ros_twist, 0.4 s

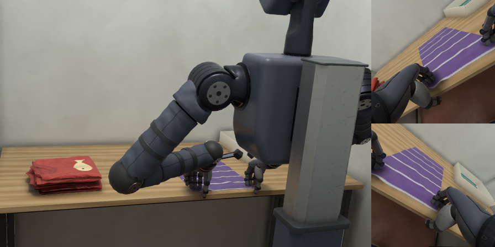R 368 -89 13, 11 7 -99, 99 0 11, 45, tips 15 17 124, 21 76 126, 5 78 125, -12 77 122, -28 79 109. L 366 108 12, 12 -7 -99, -99 0 -12, 45, tips 15 -17 124, 21 -76 125, 4 -76 125, -12 -77 122, -28 -79 109. Base. Camera -979 650 610, 92 -32 -24, -31 -95 7

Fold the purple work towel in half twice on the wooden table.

right_twist: {linear: {x: -0.004, y: 0.000, z: -0.012}, angular: {x: 0.00, y: -0.45, z: -0.01}}
right_gripper: {position: 0.044}
right_thumb: {thumb_x: 0.000, thumb_y: 0.000, thumb_z: 0.000}
right_index: {index_x: 0.000, index_y: 0.000, index_z: 0.000}
right_middle: {middle_x: -0.002, middle_y: -0.003, middle_z: 0.001}
right_ring: {ring_x: 0.000, ring_y: 0.000, ring_z: 0.000}
right_little: {little_x: 0.000, little_y: 0.000, little_z: 0.000}
left_twist: {linear: {x: -0.002, y: 0.000, z: -0.014}, angular: {x: -0.02, y: -0.44, z: -0.02}}
left_gripper: {position: 0.045}
left_thumb: {thumb_x: 0.000, thumb_y: 0.000, thumb_z: 0.000}
left_index: {index_x: 0.000, index_y: 0.000, index_z: 0.000}
left_middle: {middle_x: 0.000, middle_y: 0.000, middle_z: 0.000}
left_ring: {ring_x: 0.000, ring_y: 0.000, ring_z: 0.000}
left_little: {little_x: 0.000, little_y: 0.000, little_z: 0.000}
cmd_vel: {linear: {x: 0.000, y: 0.000}, angular: {z: 0.000}}
